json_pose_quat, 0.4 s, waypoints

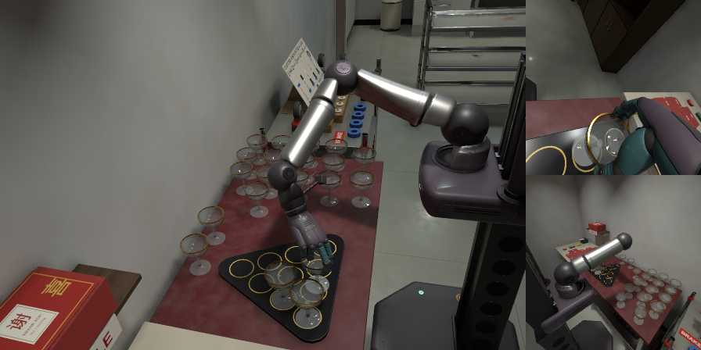R 408 302 132, 0 0 -100, -73 69 0, 75, tips 15 2 125, 24 92 126, 6 92 125, -10 43 56, -22 42 50. Base. Camera 242 1113 960, 28 -78 -56, -96 -27 -9
{"arm": {"position": [0.408, 0.302, 0.132], "rotation": [0.000, -0.396, 0.918, 0.000], "gripper": 0.075, "thumb": [0.015, 0.002, 0.125], "index": [0.024, 0.092, 0.126], "middle": [0.006, 0.092, 0.125], "ring": [-0.010, 0.043, 0.056], "little": [-0.022, 0.042, 0.050]}, "base": [0.000, 0.000, 0.000]}

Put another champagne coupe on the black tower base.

{"arm": {"position": [0.414, 0.312, 0.116], "rotation": [0.002, -0.404, 0.915, 0.003], "gripper": 0.060, "thumb": [0.016, 0.022, 0.125], "index": [0.023, 0.082, 0.126], "middle": [0.006, 0.082, 0.124], "ring": [-0.010, 0.043, 0.055], "little": [-0.021, 0.042, 0.050]}}
